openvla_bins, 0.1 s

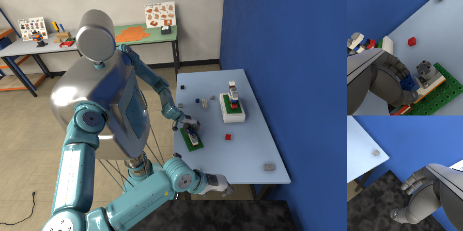R 137 264 619, 12 70 70, 99 -15 -2, 47, tips 15 16 124, 21 78 125, 4 78 125. L 107 93 1081, 12 69 71, -96 27 -10, 37, tips 15 -21 124, 22 -72 125, 4 -73 125. Base. Camera 926, -11 -70 -70

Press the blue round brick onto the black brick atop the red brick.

128 128 128 128 128 128 126 128 128 128 128 128 128 128 128 128 128 128 128 128 128 128 105 128 128 128 128 127 128 128 127 128 128 128 128
